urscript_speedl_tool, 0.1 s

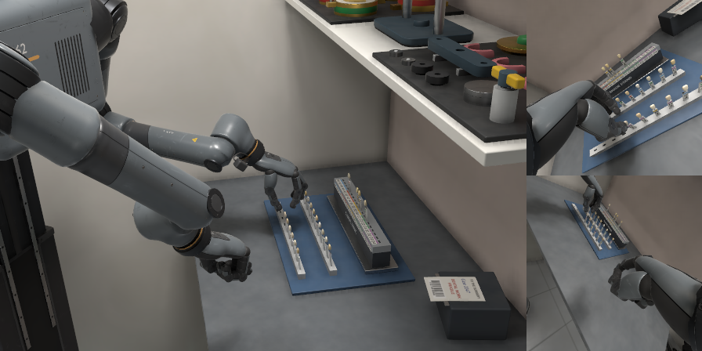R -94 647 882, 1 100 0, 78 0 62, 0, tips 36 77 95, 30 110 121, 6 41 65, -13 37 59. L 26 707 1290, 8 100 1, -98 8 -20, 24, tips 23 -30 124, 25 -64 125, 6 -76 125, -15 -76 121. Base. Camera 804, -2 44 90, 100 4 0

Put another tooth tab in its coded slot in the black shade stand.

speedl(in_tool([0.000, 0.000, 0.000, 0.00, 0.00, 0.00]), a=5) # right
rq_move(255) # right
set_thumb([0.000, 0.000, 0.000]) # right
set_index([0.000, 0.000, 0.000]) # right
set_middle([0.000, 0.000, 0.000]) # right
set_ring([0.000, 0.000, 0.000]) # right
speedl(in_tool([0.000, 0.000, 0.080, 0.00, 0.00, 0.00]), a=5) # left
rq_move(192) # left
set_thumb([0.000, 0.000, 0.000]) # left
set_index([0.000, 0.000, 0.000]) # left
set_middle([0.000, 0.000, 0.000]) # left
set_ring([0.000, 0.000, 0.000]) # left
set_base([0.000, 0.000, 0.00])
